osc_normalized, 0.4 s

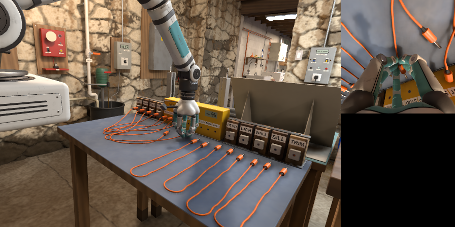R 652 -27 786, 1 0 -100, 100 9 1, 15, tips 0 -13 146, 12 -3 145, 12 13 147, -13 10 146, -8 -3 144. Base. Camera 5 -519 1074, 72 65 -24, 68 -74 6

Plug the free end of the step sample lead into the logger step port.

[0.039, 0.098, 0.113, -0.003, -0.076, 0.193, 0.99, 0.000, -0.018, 0.004, 0.020, -0.002, 0.013, 0.012, 0.017, 0.009, -0.010, 0.017, 0.010, -0.015, -0.008, 0.007, 0.000, 0.000, 0.000]
